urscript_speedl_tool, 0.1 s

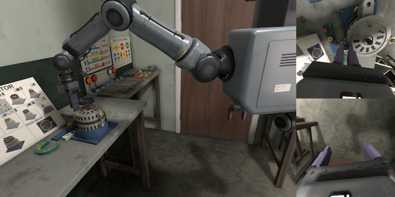R 616 643 1065, 0 100 0, -100 0 -6, 94. L -369 301 701, 0 100 0, 75 0 -67, 16. Base. Camera 1288, -3 38 92, 100 7 0

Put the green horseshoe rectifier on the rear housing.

speedl(in_tool([0.000, 0.000, 0.000, 0.00, 0.00, 0.00]), a=5) # right
rq_move(0) # right
speedl(in_tool([-0.104, 0.002, -0.061, 0.00, 0.00, -0.04]), a=5) # left
rq_move(204) # left
set_base([0.000, 0.000, 0.00])
